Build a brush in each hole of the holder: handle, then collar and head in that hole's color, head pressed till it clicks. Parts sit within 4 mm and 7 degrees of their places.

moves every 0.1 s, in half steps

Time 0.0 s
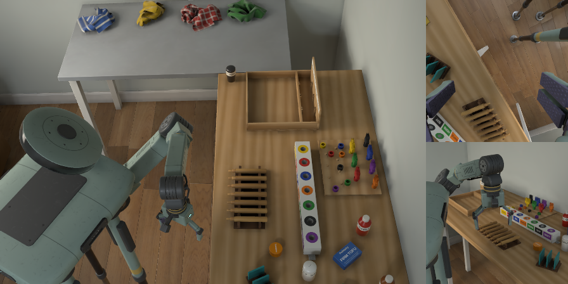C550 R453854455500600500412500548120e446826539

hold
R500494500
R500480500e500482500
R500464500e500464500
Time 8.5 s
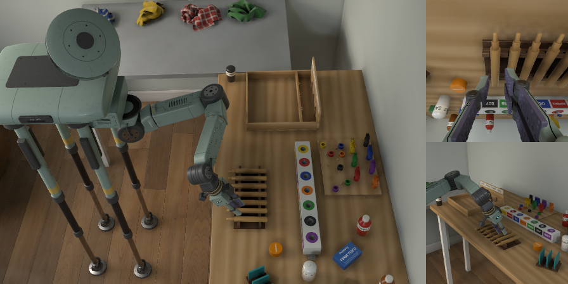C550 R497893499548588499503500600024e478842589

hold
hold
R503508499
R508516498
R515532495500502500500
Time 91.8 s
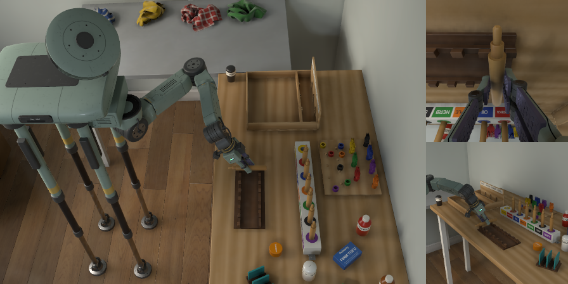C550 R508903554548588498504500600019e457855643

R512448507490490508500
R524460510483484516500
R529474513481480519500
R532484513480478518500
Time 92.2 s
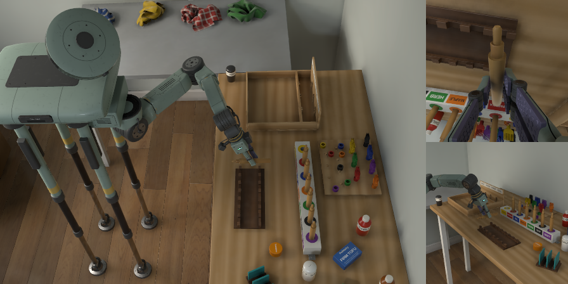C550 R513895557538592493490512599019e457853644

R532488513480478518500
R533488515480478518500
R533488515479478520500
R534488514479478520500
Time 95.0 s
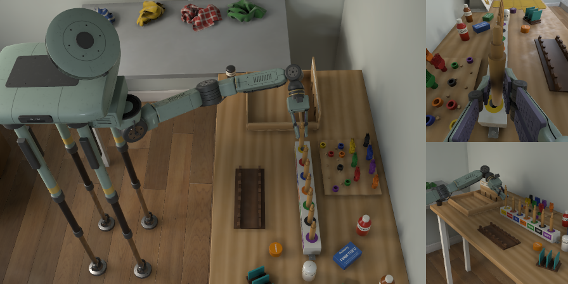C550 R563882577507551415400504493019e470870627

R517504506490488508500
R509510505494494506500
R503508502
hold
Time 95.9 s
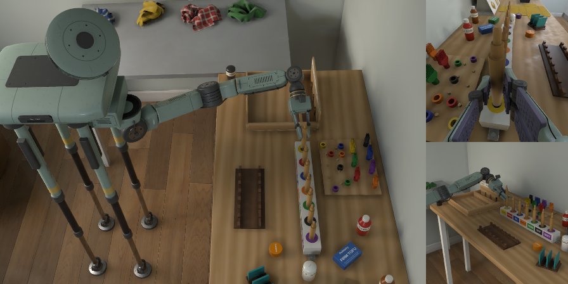C550 R565884578509548413401500489019e471871625

R499510497
R498512499
R500510500
R500510500
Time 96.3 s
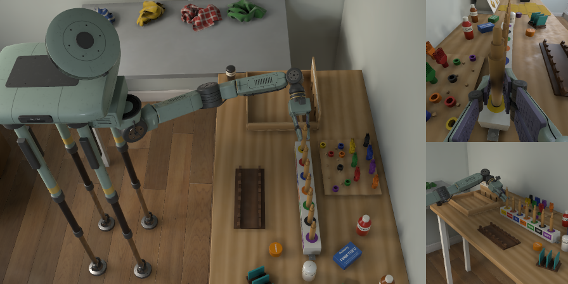C550 R565887577509548413401500489019e470872626

R500512500
R500512500
R502512501
R500510500
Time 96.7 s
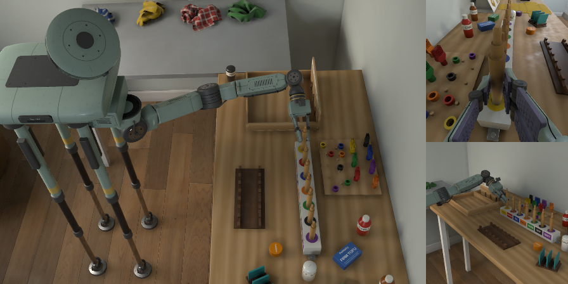C550 R565889577509548413401500489019e470874626

R500510500
R499510502
R499512502
R500512500
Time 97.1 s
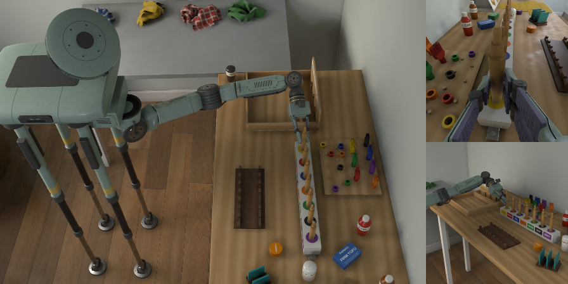C550 R565892577509548413401500489019e470875626

R500512500
R500512500
R500510500
R500510500
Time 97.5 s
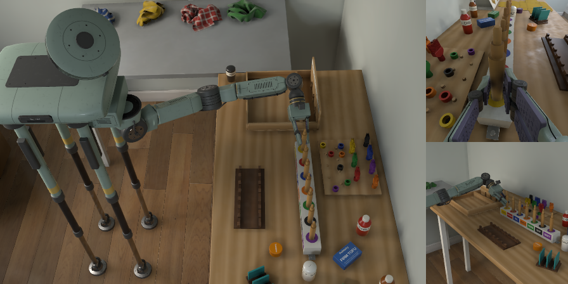C550 R565894577509548413401500489019e470876626

R500510500
R500510500
R500512500
R500512500
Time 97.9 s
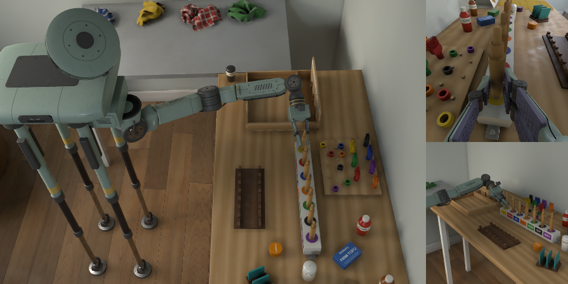C550 R565897577509548413401500489019e470878626

R500510500
R500510500
R500512500
R500510500
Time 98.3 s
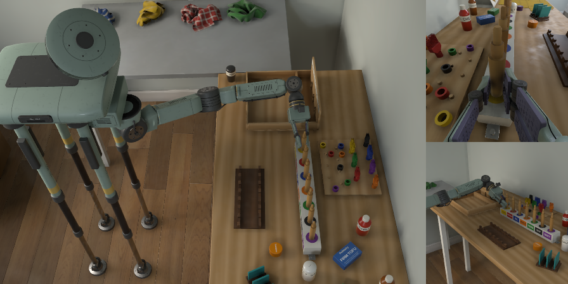C550 R565898577509548413401500489019e470878626

R500502500500500500500
hold
hold
hold
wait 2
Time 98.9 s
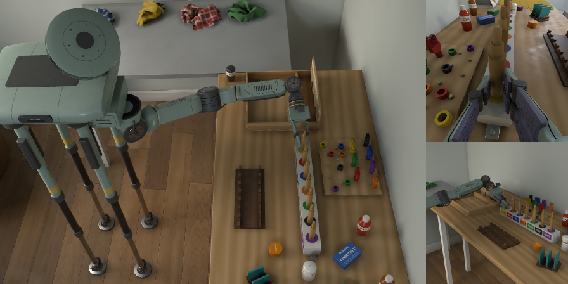C550 R565898577509548413401500489019e469879626

R500502500502500501513
hold
hold
hold
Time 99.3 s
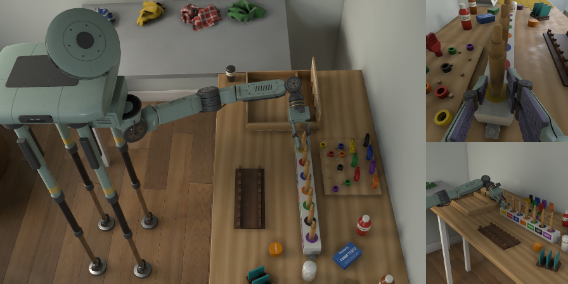C550 R565898577509549413401500489032e469878626

hold
R500496507
R498492518
R494480536503500499500
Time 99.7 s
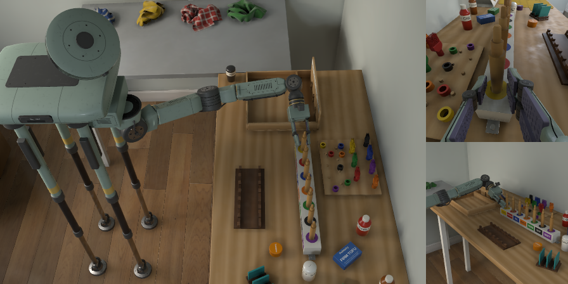C550 R565897580509549413401500489032e469878626

R488466554507500500500
R477448556516502501500
R465434546529504502500
R459426540537504501500
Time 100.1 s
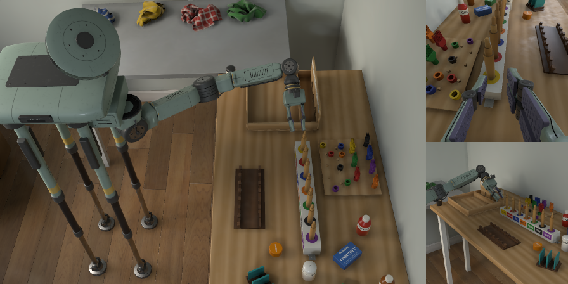C550 R559885591508562422400501491032e467869632

R458426538538504502500
R458432530538506502500
R455436519537506501540
R449442504538504502540
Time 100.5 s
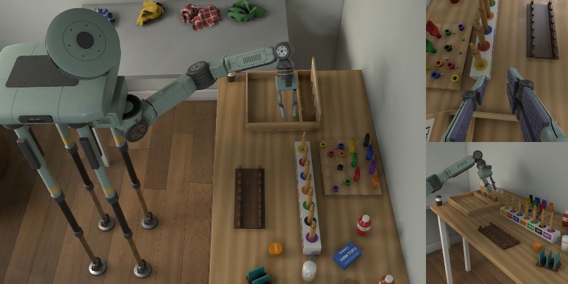C550 R549870597505582443400502494035e462854637

R443454486537504504540
R439470465536506503540
R437484442534506502540
R434494424534504502540
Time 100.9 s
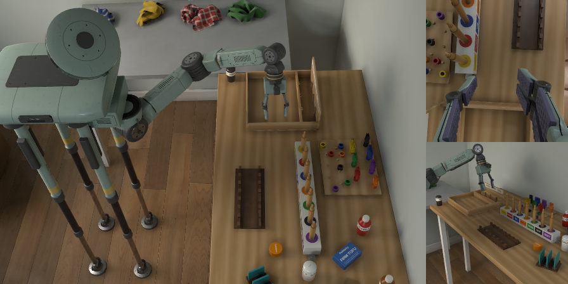C550 R536864588502594467400502498068e458844639

R435504415531504503540
R438510410527504502538
R440510411527504502500
R442510415525504501500
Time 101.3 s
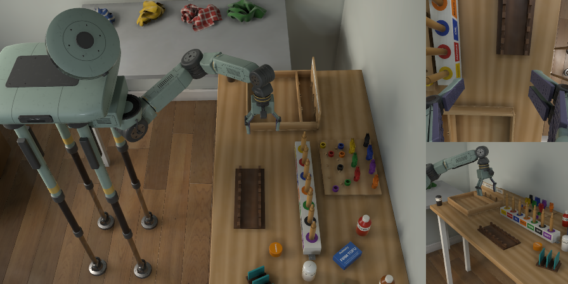C550 R522866569501599489400501501103e459836635

R447508423522504502500
R459508444517502503500
R475504464511502502500
R488502481
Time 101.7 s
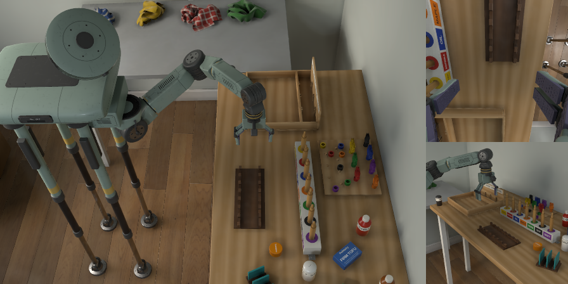C550 R514868558500600500400500503111e462831628

R495500492
hold
hold
B501500500
B508500500
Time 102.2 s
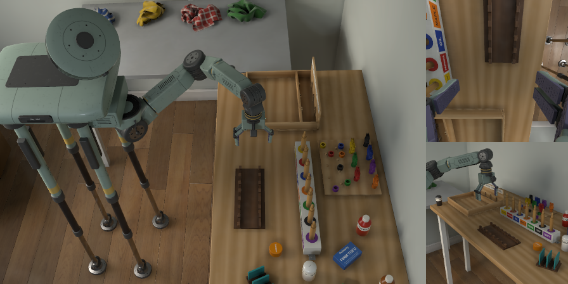C550 R514867557500600500400500503111e462831627

B521500500
B535500501
B546500501
B554500501
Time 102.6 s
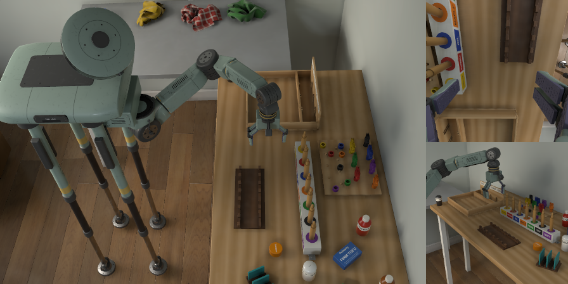C550 R530867557500600500400500503111e475831627

B560500501
B562500501
B559500501
B553501501
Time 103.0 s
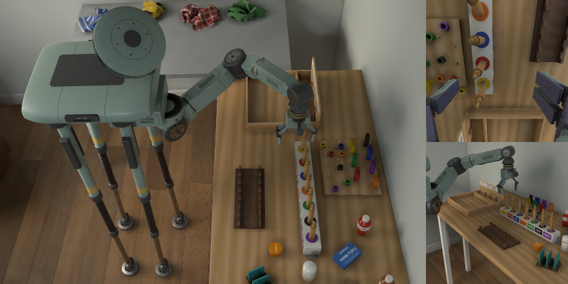C550 R557868557500600500400500502111e501831627

B546501500
B536500500
B523500500
B509499500
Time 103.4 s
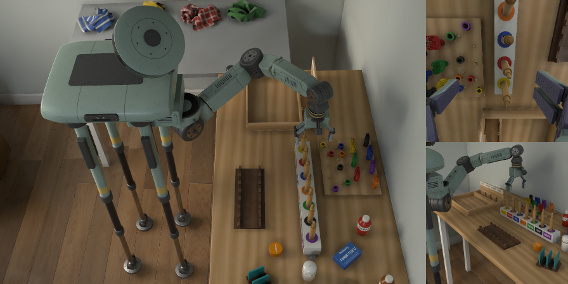C550 R571868557499600500400499502111e518831627

B507495500
B516486501
B530477501
R507508497502500501500 B539470500
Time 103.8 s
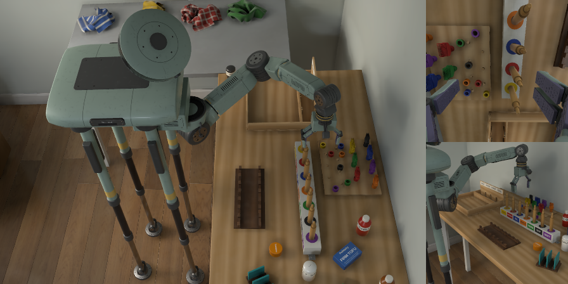C550 R579868550500600499400500502111e524831622

B544466500
B544466501
B539471501
B529478500
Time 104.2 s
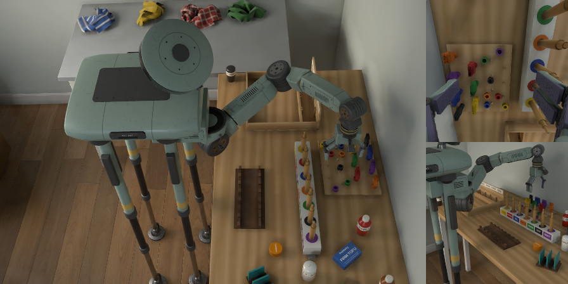C550 R597868536500600500400500502111e543831607

B518486500
R497496501
hold
hold
